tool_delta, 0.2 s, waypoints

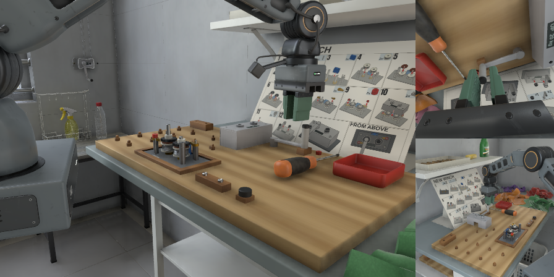R 191 108 666, -1 100 0, -47 -1 88, 18. Camera 219, 0 24 97, 100 0 0

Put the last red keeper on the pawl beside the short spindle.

R463480502501499523503
